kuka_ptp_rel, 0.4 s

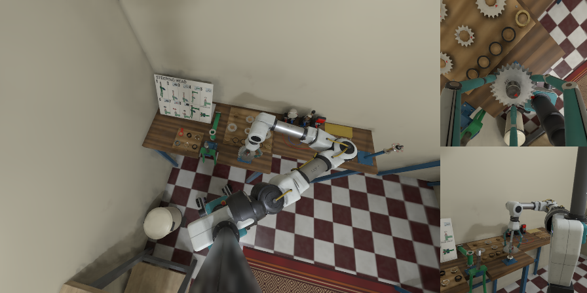R joints 110 89 -106 134 -90 90 67, 312 -317 879, 0 0 -100, -93 37 0, 92, tips 0 -53 199, 45 26 199, -45 26 199. Torso joints 287. Base. Camera 103 -33 1785, 33 -14 -93, -41 -91 0

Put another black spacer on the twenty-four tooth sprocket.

PTP_REL {A1 0.74, A2 0.13, A3 0.91, A4 -0.05, A5 1.13, A6 1.19, A7 -0.18}
GRIP(95.9)
SET_thumb({thumb_x 0.0, thumb_y 3.2, thumb_z 0.0})
SET_index({index_x -2.9, index_y -2.2, index_z 0.0})
SET_middle({middle_x 3.0, middle_y -2.1, middle_z 0.0})
